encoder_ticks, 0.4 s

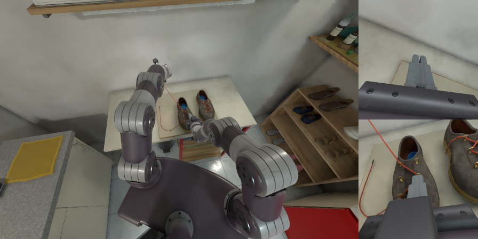R joints -38 35 73 56 8 -47 -2, 499 126 1006, 76 47 -45, 52 -85 -1, 0. L joints 13 38 48 38 -56 26 -104, 661 414 1125, 50 49 -71, 70 -72 0, 3. Torso joints 886. Base. Camera 8 26 1748, 50 18 -84, 34 -94 0
1616,2447,2874,2689,2134,1508,2025,0,2200,2478,2599,2485,1416,2340,862,3,886,0,0,2048

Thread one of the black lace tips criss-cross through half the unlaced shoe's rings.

1617,2452,2873,2687,2134,1512,2026,0,2200,2479,2598,2484,1417,2341,862,0,886,0,0,2048
